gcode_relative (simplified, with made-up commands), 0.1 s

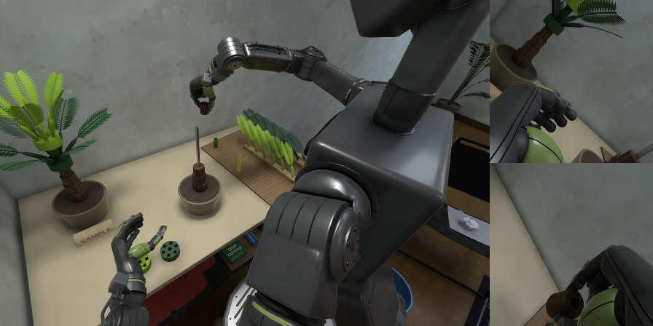R 549 -107 349, 3 -18 -98, 98 19 -1, 13, tips 16 28 124, 15 67 125, 7 45 63, -10 42 56, -22 42 51. L 395 254 207, 25 -97 -8, -97 -24 -2, 58, tips 15 -11 124, 21 -83 126, 4 -83 125, -13 -84 122, -28 -85 109. Base. Camera 28 416 745, 40 -64 -66, -80 -60 9

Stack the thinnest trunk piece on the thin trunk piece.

T1 G91 G1 X-4.8 Y18.1 Z15.8 A-0.1 B0.0 C1.3 S0.0
T2 G91 G1 X0.0 Y0.0 Z0.0 A0.0 B0.0 C0.0 S58.0
